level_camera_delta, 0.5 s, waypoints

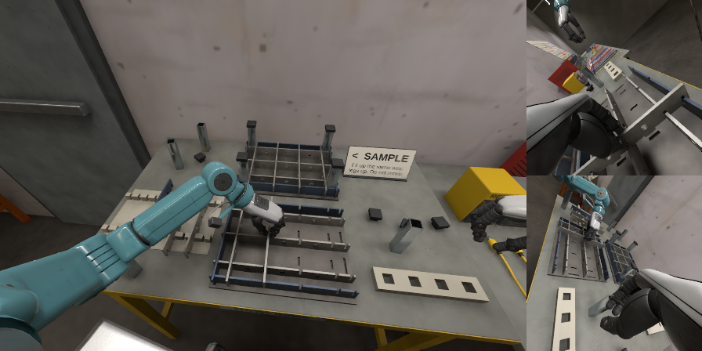R 434 381 217, 0 100 1, -66 -1 75, 13, tips 15 33 124, 21 61 125, 5 60 125. L 15 536 328, 6 100 0, -100 6 6, 0, tips 15 -39 124, 22 -53 125, 4 -55 125. Base. Head 18 44. Camera 607, 0 70 72, 100 0 0

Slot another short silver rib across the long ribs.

R500500500500500500499t499500500i499499500 L500507499500501500500t502481492i498513494m501507496 B500500500
